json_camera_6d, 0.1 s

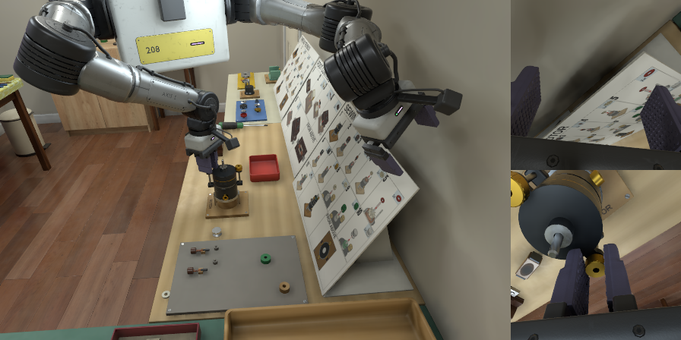R -127 -12 928, 5 85 53, -47 49 -74, 18. L 256 -45 581, 64 58 51, -62 78 -10, 94. Base. Camera 1415, -5 -85 -53
{"right": {"position": [-0.127, -0.012, 0.928], "rotation": [0.883, 0.206, -0.421, -0.466, 0.489, -0.737], "gripper": 0.018}, "left": {"position": [0.256, -0.045, 0.581], "rotation": [0.454, 0.249, -0.855, -0.619, 0.779, -0.101], "gripper": 0.094}, "base": [0.000, 0.000, 0.000]}

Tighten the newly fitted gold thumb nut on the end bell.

{"right": {"position": [-0.127, -0.012, 0.928], "rotation": [0.554, 0.422, -0.718, -0.831, 0.332, -0.446], "gripper": 0.000}, "left": {"position": [0.256, -0.045, 0.582], "rotation": [0.454, 0.250, -0.855, -0.619, 0.779, -0.101], "gripper": 0.094}, "base": [0.000, 0.000, 0.000]}
